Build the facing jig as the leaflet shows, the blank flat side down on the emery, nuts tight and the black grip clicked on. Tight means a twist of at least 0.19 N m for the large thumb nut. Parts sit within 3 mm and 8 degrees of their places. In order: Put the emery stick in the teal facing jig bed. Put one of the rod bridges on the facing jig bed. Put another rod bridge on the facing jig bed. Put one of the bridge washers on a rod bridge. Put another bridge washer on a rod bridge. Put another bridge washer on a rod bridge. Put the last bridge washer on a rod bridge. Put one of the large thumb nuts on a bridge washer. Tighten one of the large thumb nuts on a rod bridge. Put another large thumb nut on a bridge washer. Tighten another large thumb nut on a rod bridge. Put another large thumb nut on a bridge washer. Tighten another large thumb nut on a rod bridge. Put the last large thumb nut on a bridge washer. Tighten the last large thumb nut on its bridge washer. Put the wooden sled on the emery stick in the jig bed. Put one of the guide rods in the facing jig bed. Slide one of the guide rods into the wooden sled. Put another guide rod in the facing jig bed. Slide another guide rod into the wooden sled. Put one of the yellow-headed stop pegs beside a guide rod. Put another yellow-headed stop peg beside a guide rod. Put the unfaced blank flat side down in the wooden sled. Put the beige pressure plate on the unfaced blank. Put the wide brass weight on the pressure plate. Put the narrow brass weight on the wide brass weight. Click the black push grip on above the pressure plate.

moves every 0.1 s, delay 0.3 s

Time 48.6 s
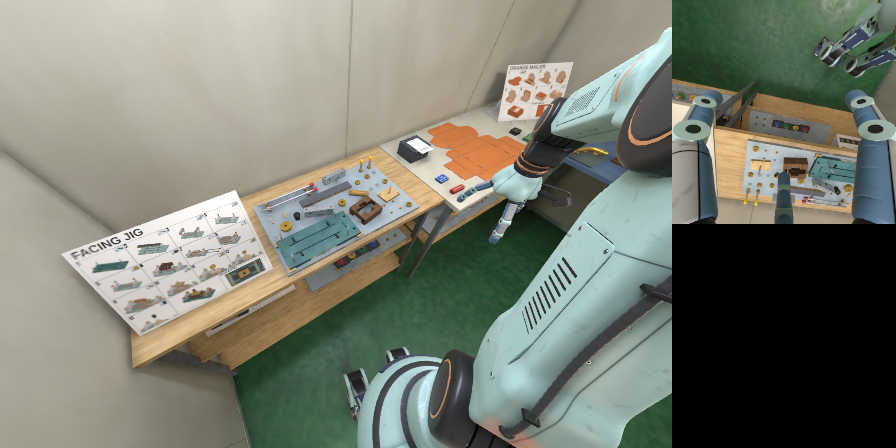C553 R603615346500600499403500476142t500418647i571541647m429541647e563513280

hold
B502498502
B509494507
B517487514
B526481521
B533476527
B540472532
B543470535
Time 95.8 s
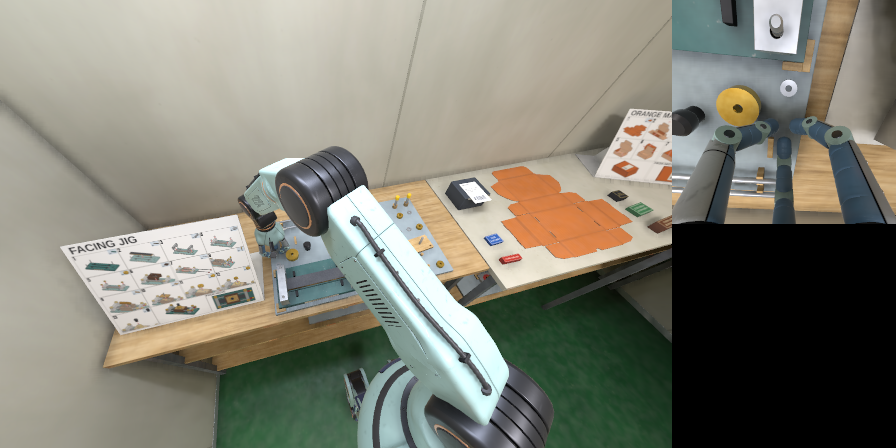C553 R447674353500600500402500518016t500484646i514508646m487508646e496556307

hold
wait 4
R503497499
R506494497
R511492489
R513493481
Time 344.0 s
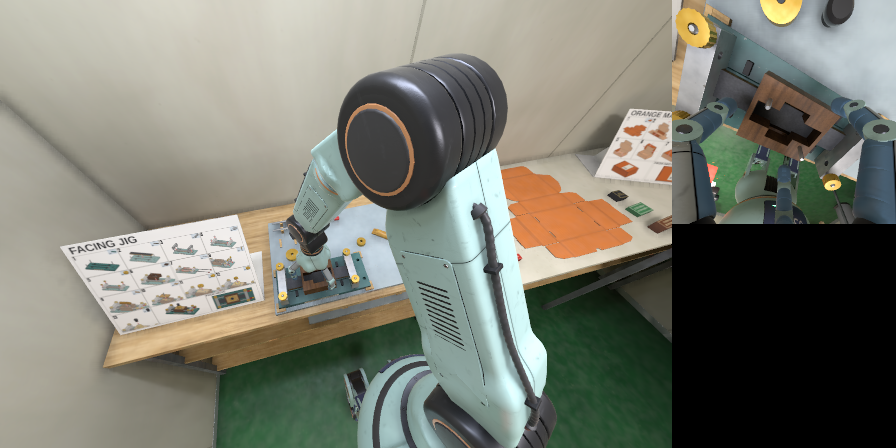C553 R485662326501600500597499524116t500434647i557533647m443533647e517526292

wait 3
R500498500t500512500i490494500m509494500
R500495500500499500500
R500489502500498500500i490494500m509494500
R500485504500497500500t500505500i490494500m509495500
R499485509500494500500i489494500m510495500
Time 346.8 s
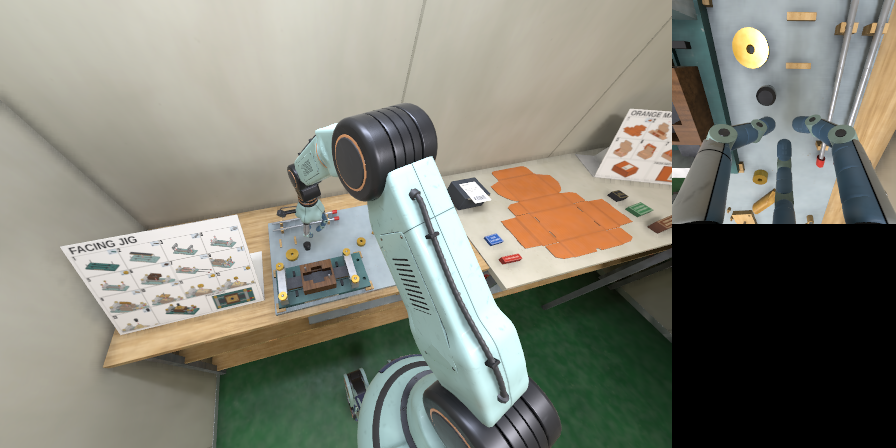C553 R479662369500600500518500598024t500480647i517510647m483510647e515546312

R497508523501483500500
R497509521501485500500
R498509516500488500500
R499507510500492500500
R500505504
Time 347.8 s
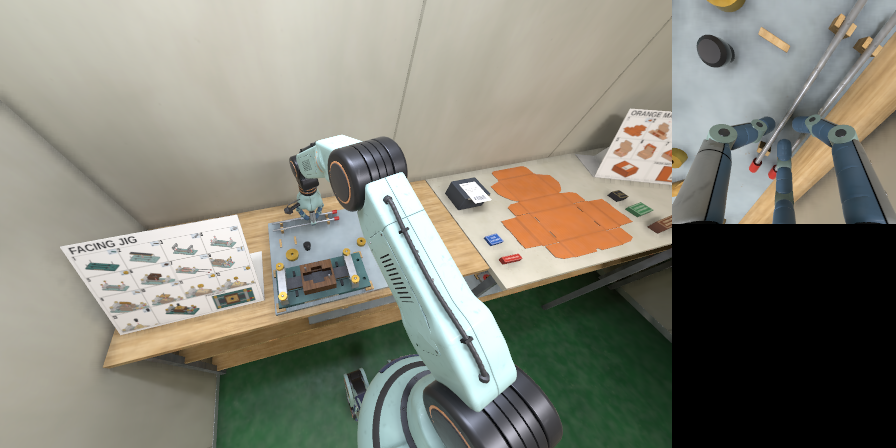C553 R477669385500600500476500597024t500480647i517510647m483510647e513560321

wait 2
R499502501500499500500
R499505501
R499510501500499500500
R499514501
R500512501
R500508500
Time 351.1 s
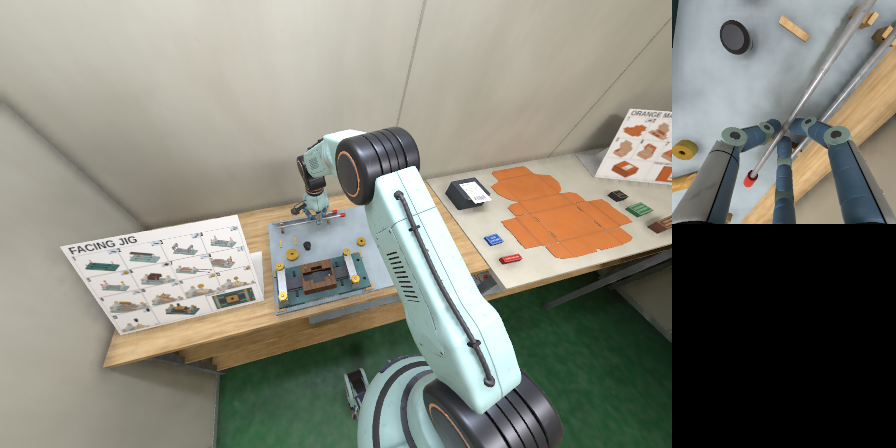C553 R487666381500600500475500597013t500487648i513507646m487508646e518552319

R548489480499501499500
R549490480
R548490480
R548490480500501499500
R549490480
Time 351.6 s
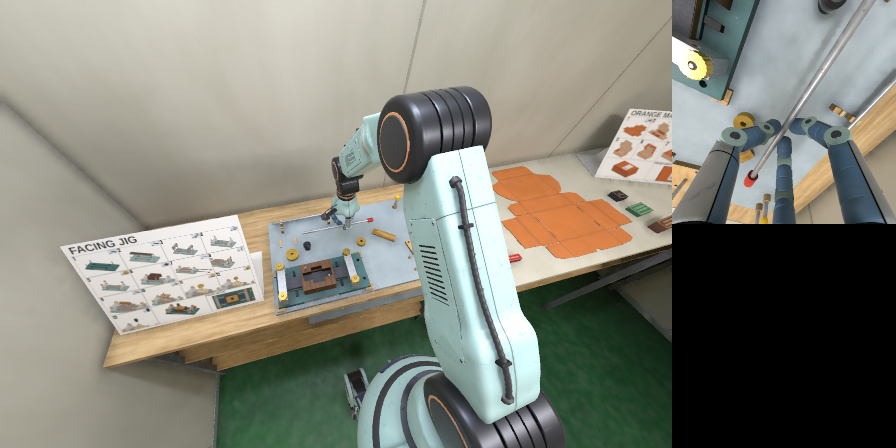C553 R513660371500600500476500597013t500487648i513507646m487508646e532536312

R548490480
R548491480
R548496480499501499500
R545503481
R535512486
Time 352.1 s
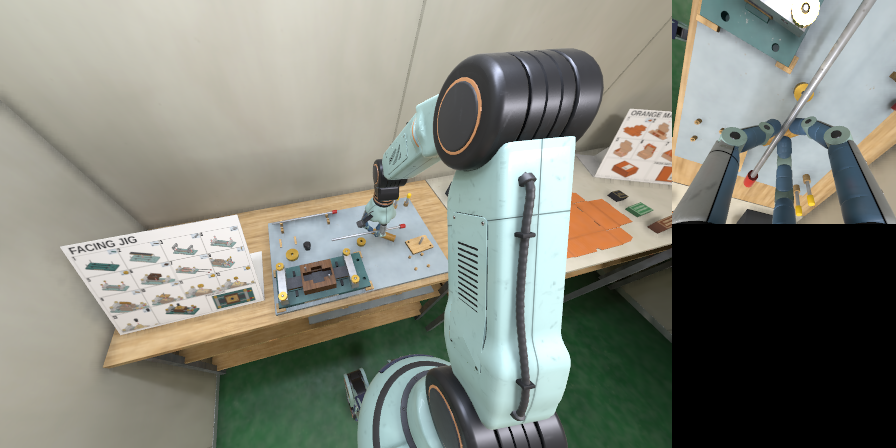C553 R540655360500600501477499597013t500487648i513507646m487508646e544526303

R525519490
R513518495
R505512498
R501506499
R500502500
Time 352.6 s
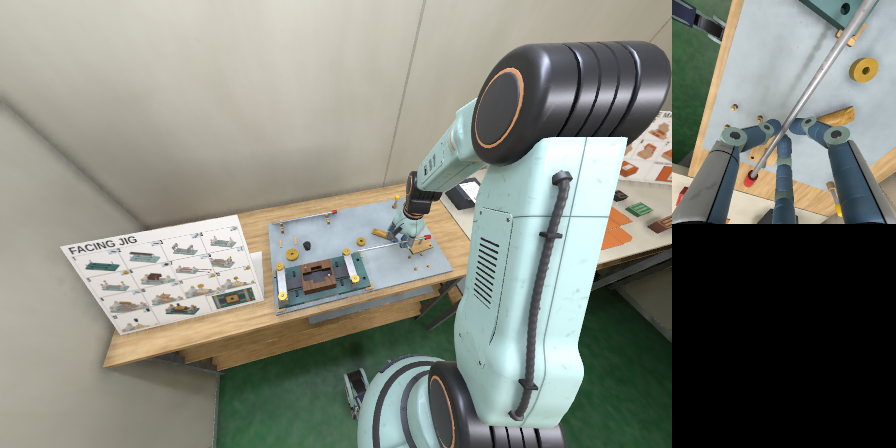C553 R556662353500600500478500598013t500487648i513507646m487508646e552527304

hold
hold
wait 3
R499502500500501500500
R497505500
R495509499500501499500
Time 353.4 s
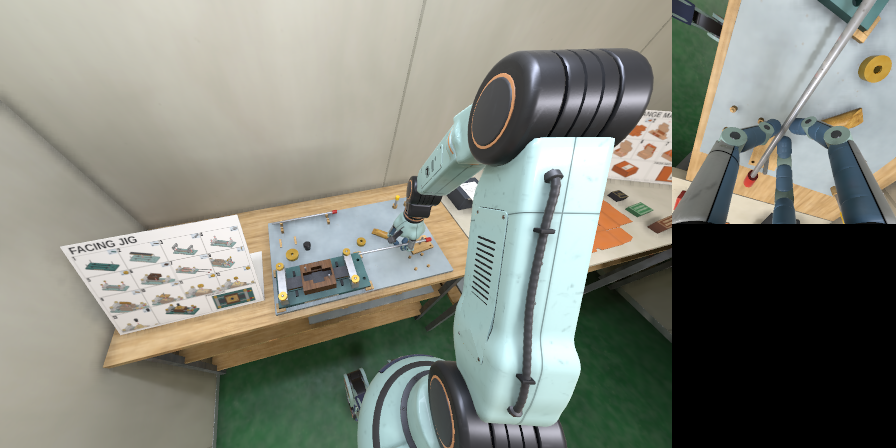C553 R557663353501600500478500598013t500487648i513507646m487508646e552528305

R494511499501501498500
R495509499501501499500
R497506499500501500500
R498503499
R499501500
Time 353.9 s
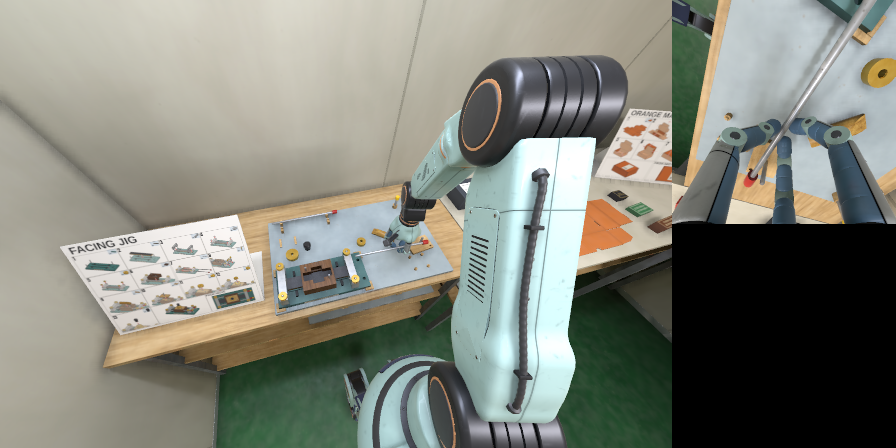C553 R554668352502600501480500598013t500487648i513507646m487508646e550530308

hold
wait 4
R499500499
R498500499
R496500499
R495500499
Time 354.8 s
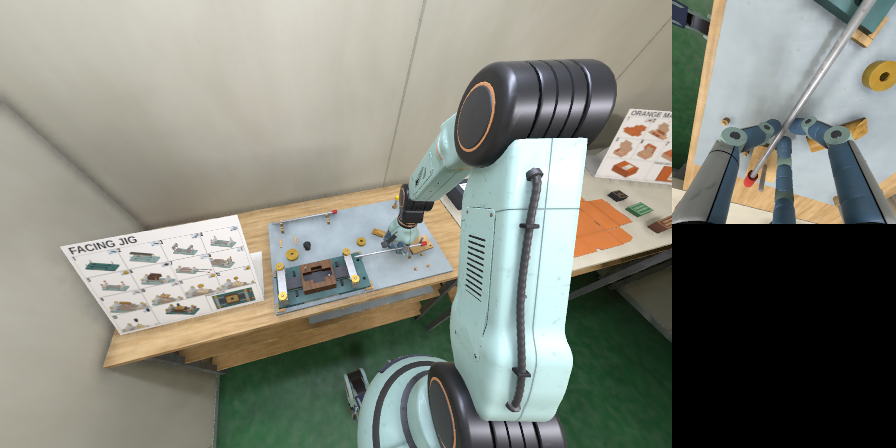C553 R554669352502600500481500598013t500487648i513507646m487508646e550531308

R494499499
R493499499
R494500499
R495500499
R496500499
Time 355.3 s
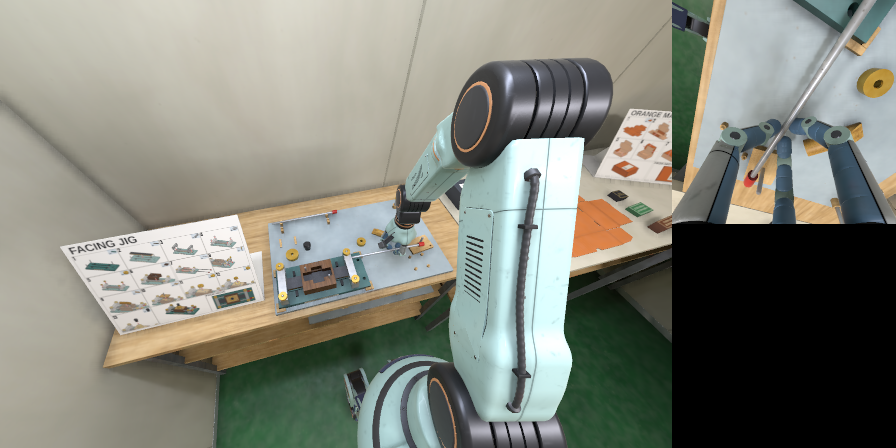C553 R551668352502600500481500598013t500487648i513507646m487508646e549530308

hold
R499500500
hold
hold
R499499500
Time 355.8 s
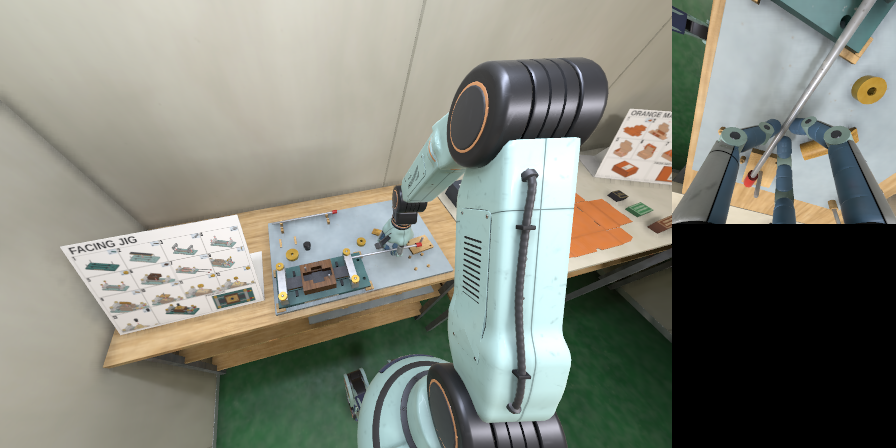C553 R549669351502600500480500598013t500487648i513507646m487508646e548530308

R496499500500499500500
R491500500500498500500
R486500499
R480500497500499500500
R476499495
R475500494
R477500494
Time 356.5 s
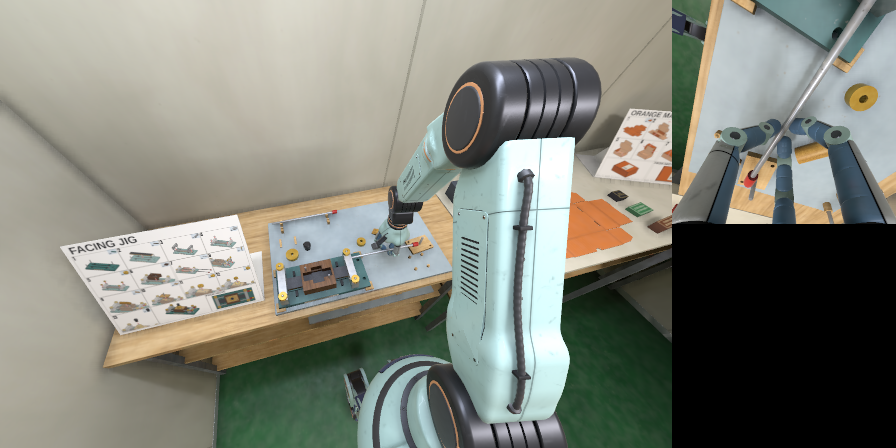C553 R544669351502600500479500598013t500487648i513507646m487508646e544530308

R481500495
R484499496
R483500496
R484500496
R487500497
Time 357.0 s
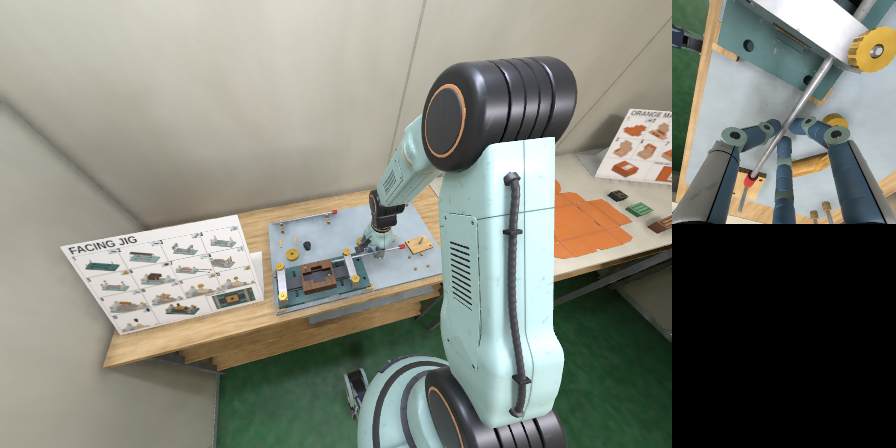C553 R533669348503600501478500598013t500487648i513507646m487508646e539530306

R492499498
R496500499
hold
hold
hold
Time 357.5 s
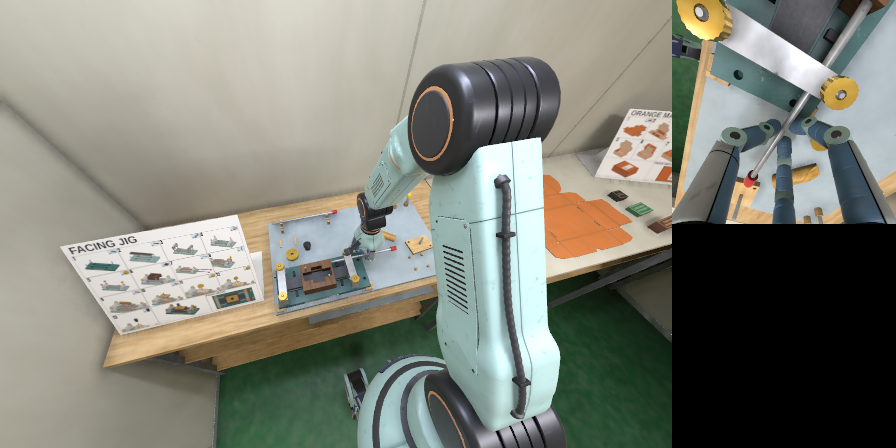C553 R526668346503600501478500598013t500487648i513507646m487508646e536530306

Rt500502499i500500501m499500500
R500499500t500501500i499500500m501500500
R500497500t500498500i502501500m498501500
R500495500t500495500i504502500m496502500
R500492500t500491499i507503500m493503500
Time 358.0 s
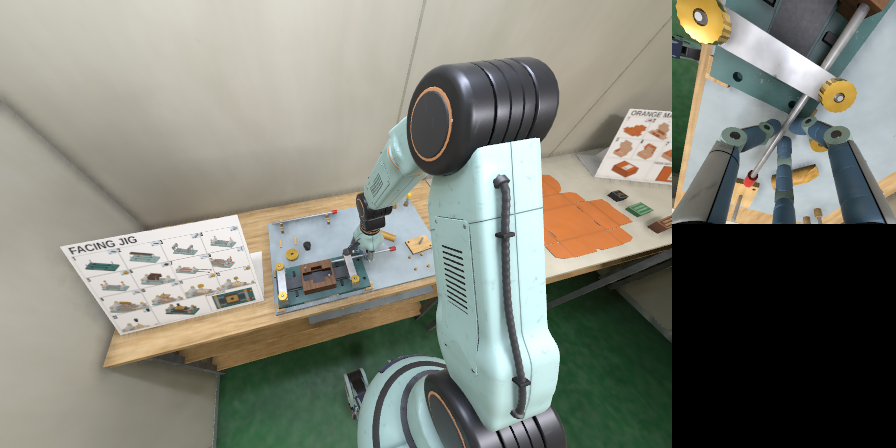C553 R526669346502600501478500598013t500487648i513508647m487508647e536530306

R500490500t500493499i504502500m497501500
R500491500t500497499i501500500
R500494500
R500496500t500501500
Rt500501500
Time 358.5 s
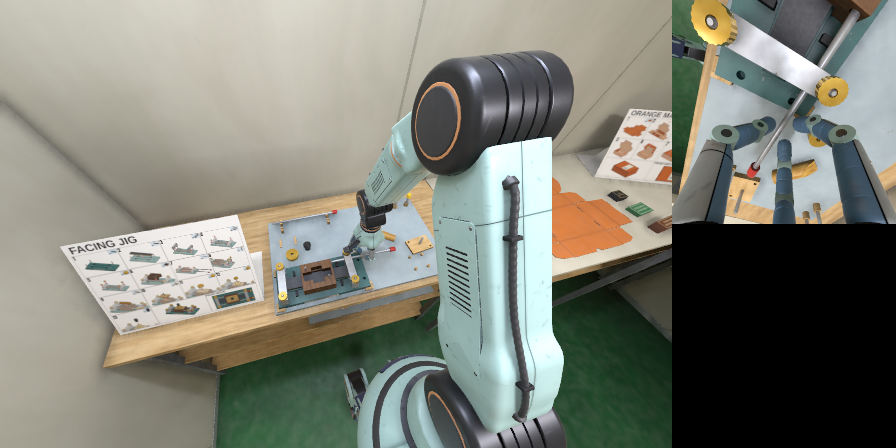C553 R526665347502600501478500598026t500479647i518510647m482511647e536527303

hold
hold
R503500501500502500500t500506500i495498500m504497500
R507500501500506500500
R514499502500511501500t500506500i495498500m504497500
R519498504500515501500t500506500i495497500m504498500
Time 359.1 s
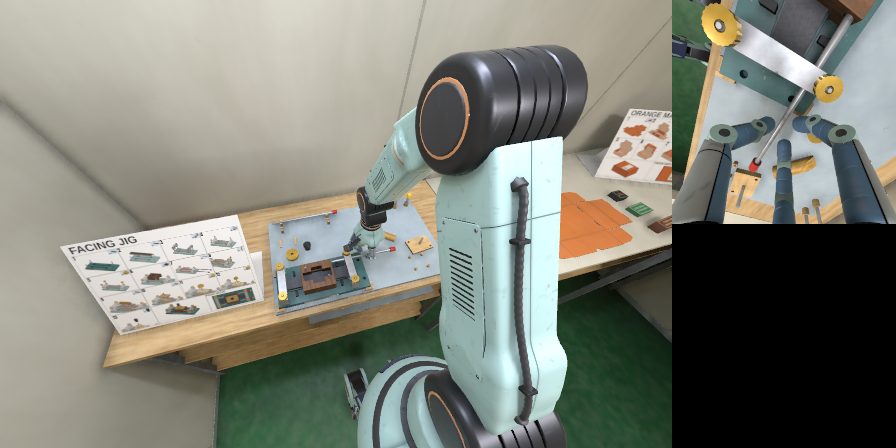C553 R526663346502600501479500598024t500480647i517510647m483510646e537527302

R522497505500518501500t500506500i496497500m504498500
R522497505500519501500t500506500i495497500m504498500
R523498504500518501500t500506500i495497500m505497500
R526498505500516500500t500505500i495497500m505497500
R533498507500513500500i495497500m505497500
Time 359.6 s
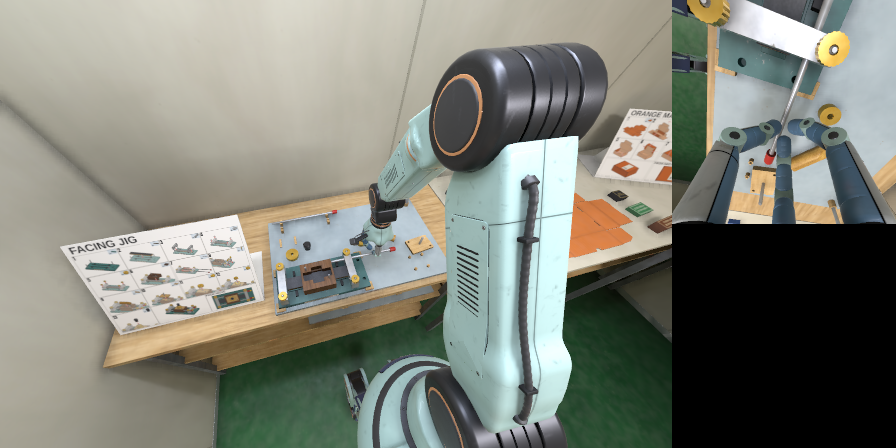C553 R535662348501600500504500600007t500490647i510506647m489506647e542526303

R539500509500508500500t500503499i497498499m502499499
R539505509500504500500t500506497i493496496m506496497
R531510508t500505497i494496496m505497497
R516513504t500506497i493496496m506496497
R502514501
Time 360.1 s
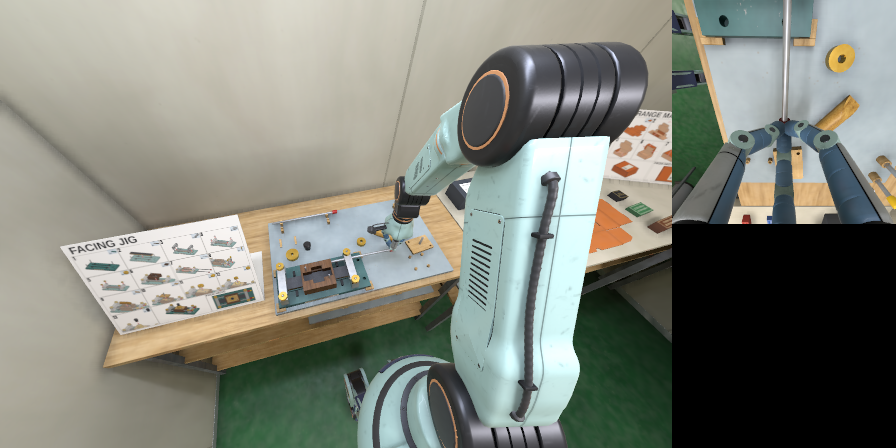C553 R552662352500600500527500596000t500493648i507504648m492505648e551527305

R493510498
R488505497
R483502496t500505497i494496496
R479500495
R474499494t500507496i492495495m508495495
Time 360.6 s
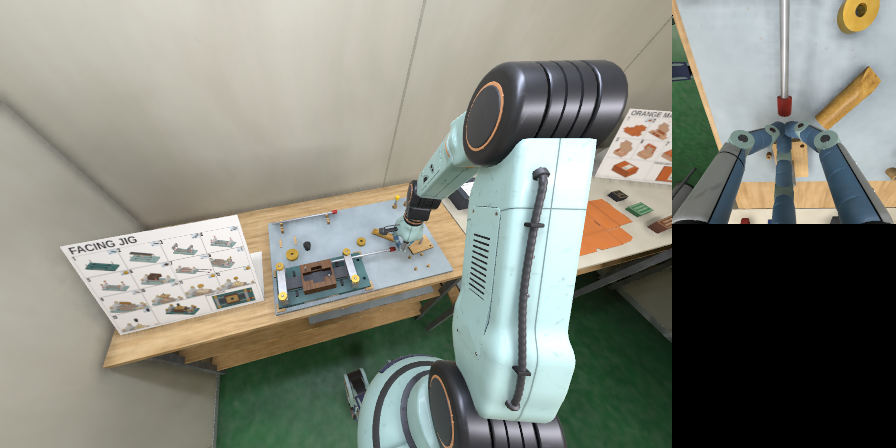C553 R556668353500600500528500596000t500494648i506504648m493504647e552531309

R470500493t500506498i494496497m506497497
R469500492
R469499492
R469499492t500505497
R470500493m505496497
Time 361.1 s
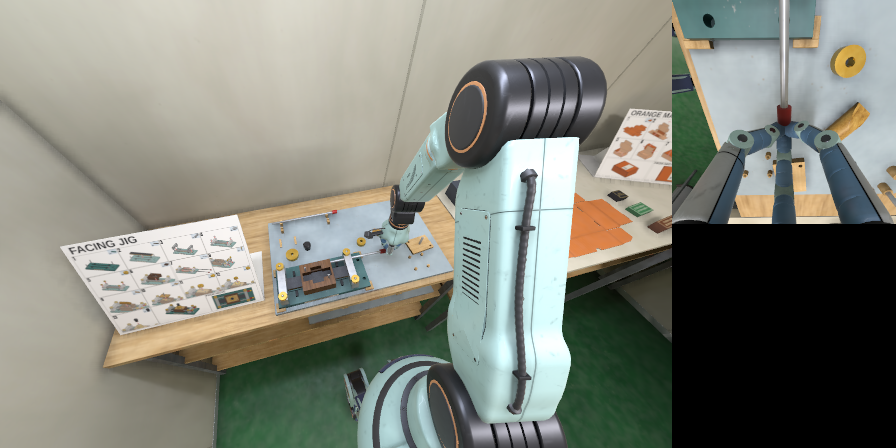C553 R543668350500600500528500596000t500494647i506505648m493504647e544530307

R475500494
R479499495
R483499496
R487500497
R488500498
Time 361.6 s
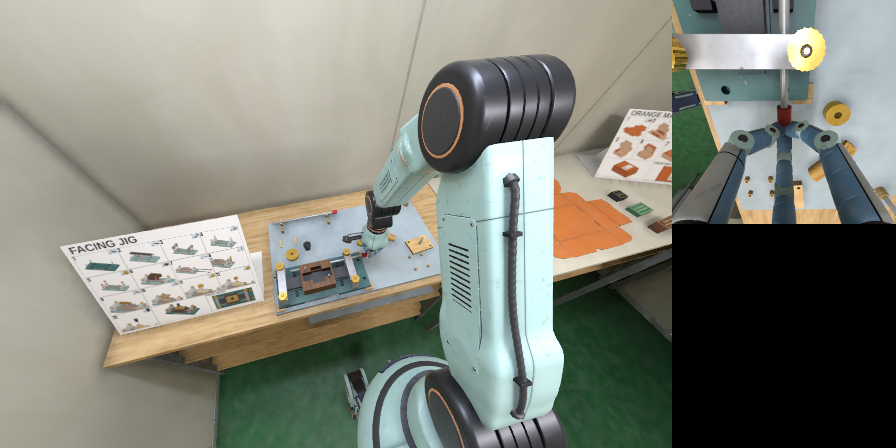C553 R528668346501600500528500596000t500494647i506505648m493504647e537529305

R489500498
R492500498
R495500499
hold
Rm506496497
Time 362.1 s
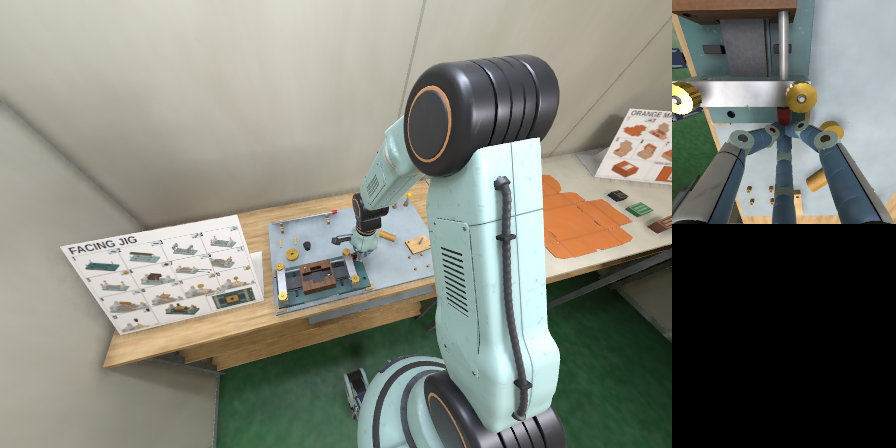C553 R521668344500600500528500596000t500494647i506505648m493504647e534529304

hold
Rt500506497i493495496m506496496
R499499500m507496496
R500496500t500501498i497497497m503498497
R500491501t500492500i505502499m495502499
R498482504500499500500t500487500i510505499m490505500
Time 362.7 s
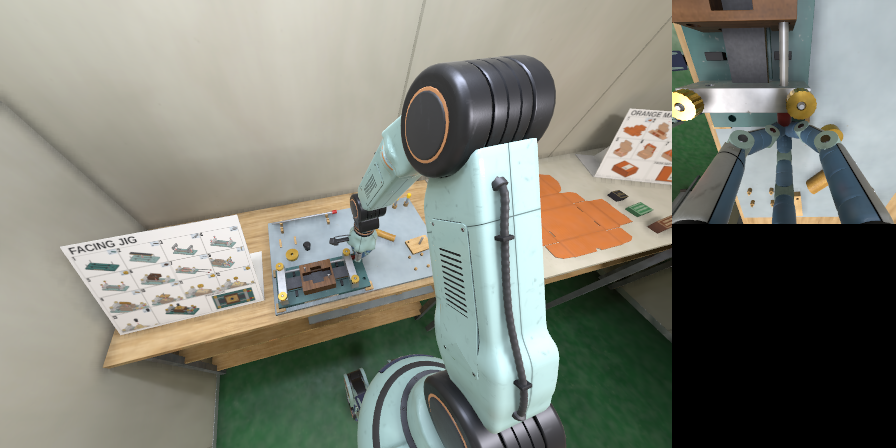C553 R520668344500600500528500596000t500494647i506505648m493505647e533529304

R495476508500497500500t500488500i510505500
R486477517500494500500i508504500m493504500
R475483527500492500500
R469493534500490500500
R466502537500489500500
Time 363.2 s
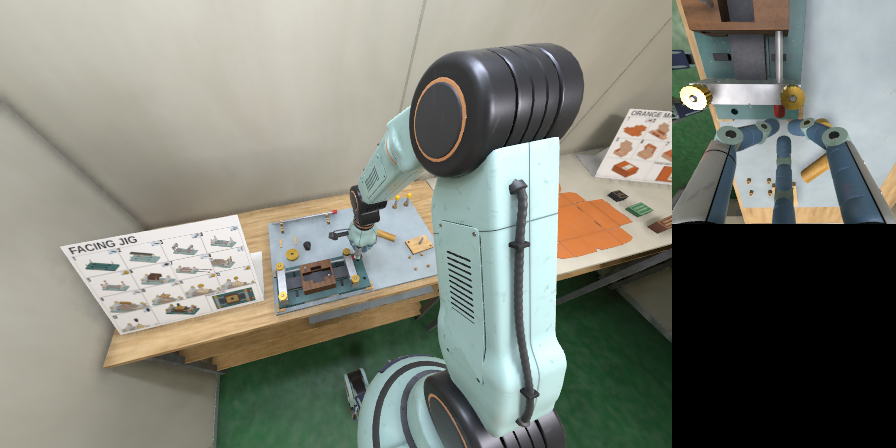C553 R519659347500600500525500597019t500482647i515509647m485509647e534525300

R465508538500489500500
R464511539500488500500
R464512538500488501500
R465513537501489501500
R465512538501489501500
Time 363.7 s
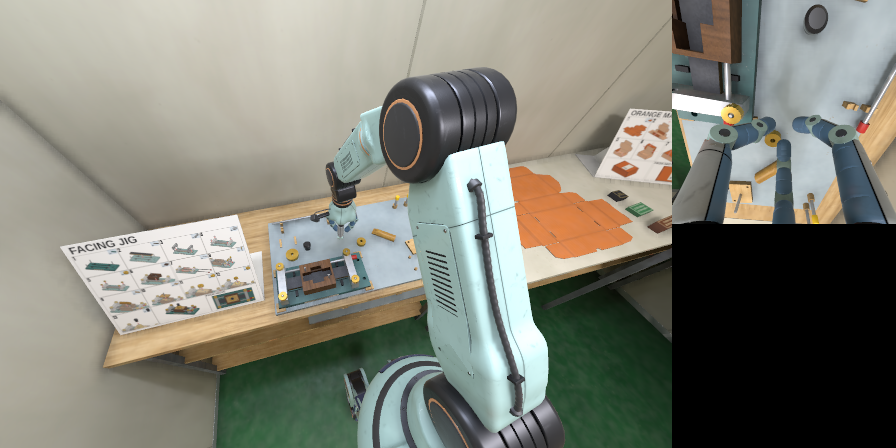C553 R501658366501600500505500600024t500480647i517510646m483510646e525538310

R465512538501489500500
R468513534501490500500
R474513529501491501500
R482511519501494501500
R491508510501497501500
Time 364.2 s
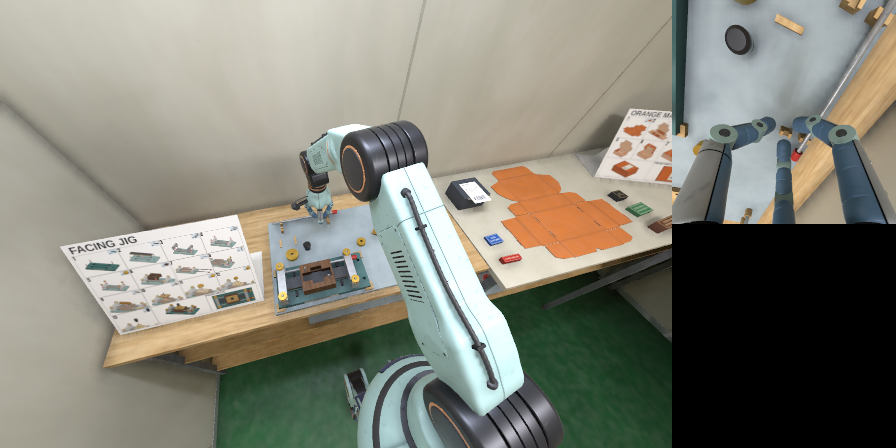C553 R480666388501600499482501598024t500480647i517510646m483510646e515560322

R497504504
R499501502
R500501501500500500500
hold
R500500500
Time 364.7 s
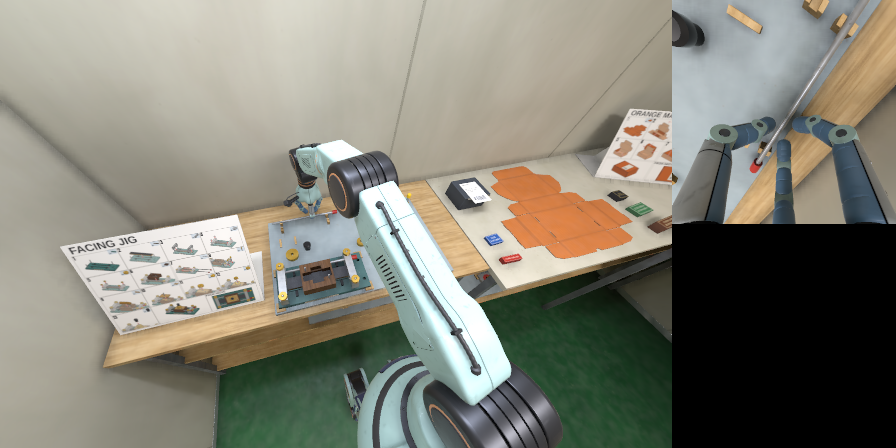C553 R475669394500600500476500597024t500480647i517510646m483510646e512569325

hold
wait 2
R499502500
R499505501500499500500
R499509501
R499512501
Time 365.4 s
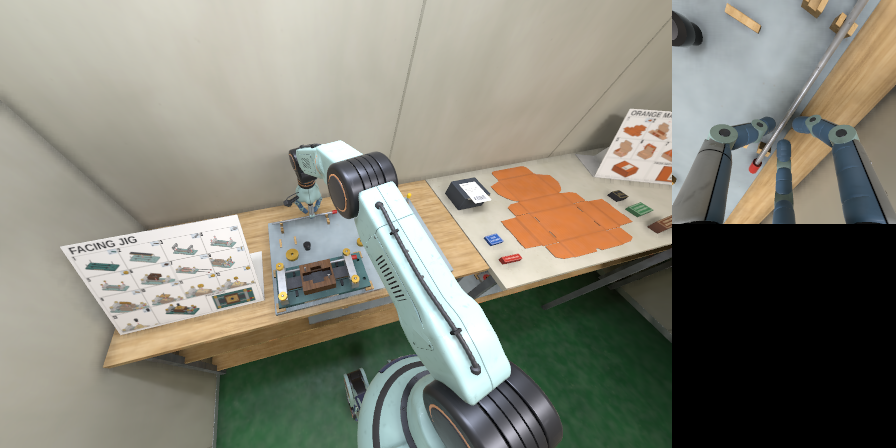C553 R475669394500600500476500597024t500480647i517510646m483510646e512570325

R499512501
R499508500
R500503500
hold
hold
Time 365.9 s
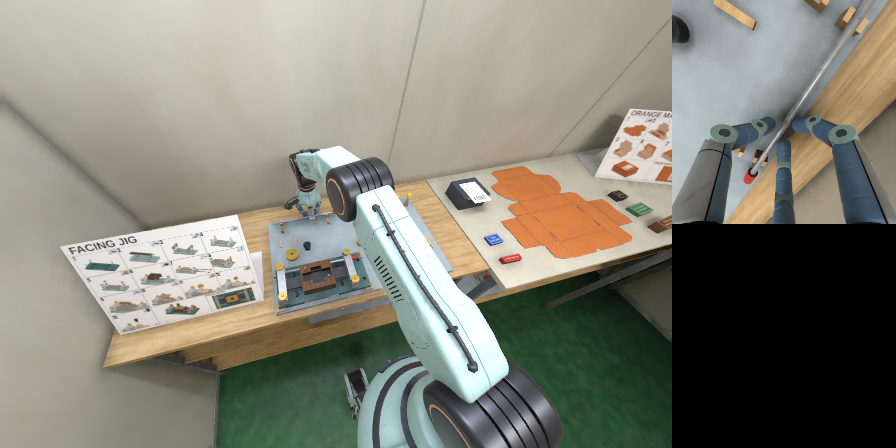C553 R474675394500600500475500597024t500480647i517510646m483510646e511574326

hold
Rt500503500i498499500m502499500
hold
Rt500503500
Rt500503500i498499500m502499500
Rt500503500
Rt500503500i498499500m502499500
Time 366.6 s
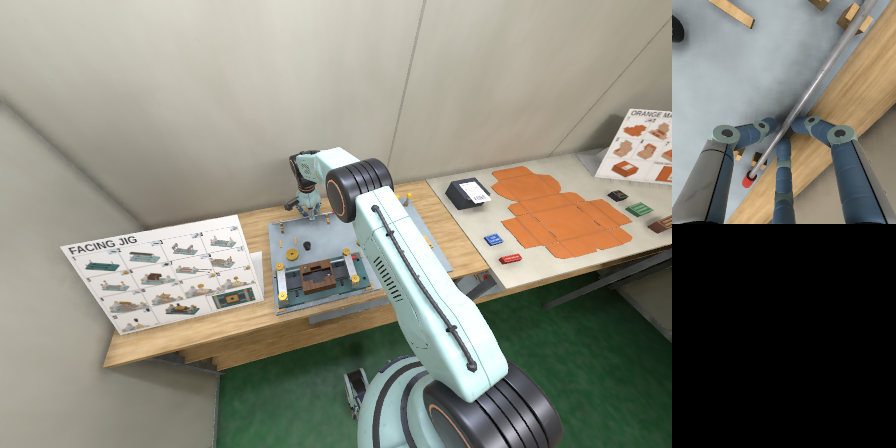C553 R474675394500600500475500597020t500483647i516509646m484509646e511574326

Rt500503500
Rt500504499
Rt500503500i499499500m502499500
Rt500503500i498498500m501498500
Ri499498500
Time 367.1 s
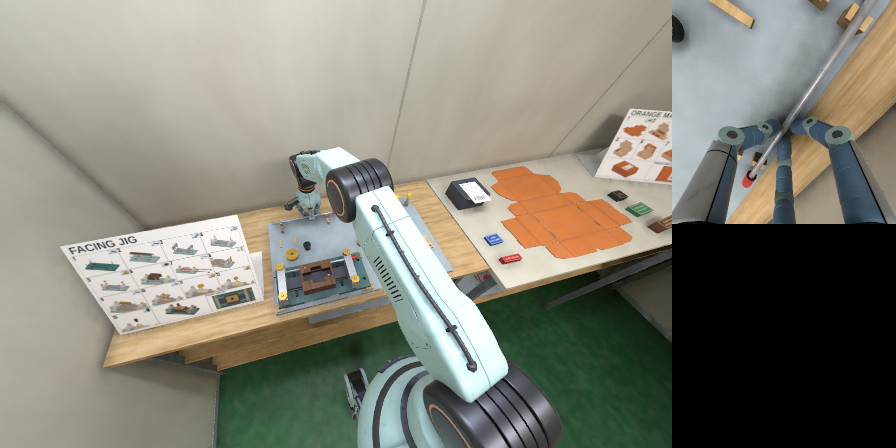C553 R474675394500600500475500597015t500487647i514509647m486509647e511574326

Ri499497500m501497500
Ri499497499
R500497500i499496499m501496499
R501492499i499497499
R505484497
